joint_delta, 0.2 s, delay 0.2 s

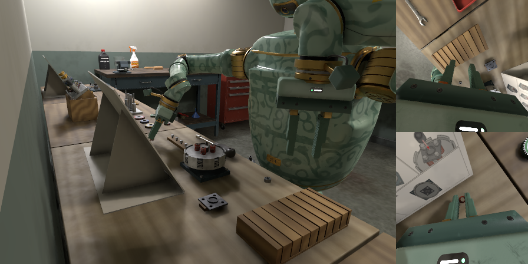R joints 91 76 -96 138 -161 95 62, 441 -334 34, 43 -17 -89, -38 -92 0, 15. L joints 128 64 -98 131 145 -115 -29, 386 256 178, 1 0 -100, 71 -70 1, 32. Torso joints 236. Base. Camera 764 516 342, -50 -81 -31, -86 52 2

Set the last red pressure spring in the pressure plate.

R624325469504498795703485 L499500500500499501500500 B500500500
